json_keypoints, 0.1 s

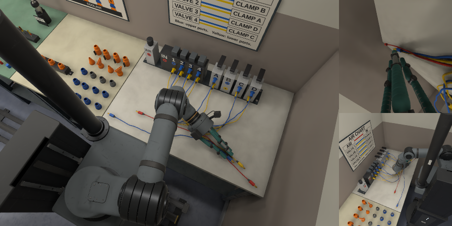R 387 358 41, 88 -25 -40, -38 11 -92, 28. Base. Camera 304 59 979, -22 35 -91, 90 43 -5
{"arm": {"points": [280.7, 388.0, 89.2, 395.8, 355.4, 63.5, 377.4, 360.6, 19.5]}, "base": [0.0, 0.0, 0.000]}

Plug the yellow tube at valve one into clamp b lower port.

{"arm": {"points": [277.7, 389.7, 90.4, 392.7, 356.6, 64.7, 374.3, 361.8, 20.7]}, "base": [0.1, 0.0, 0.000]}
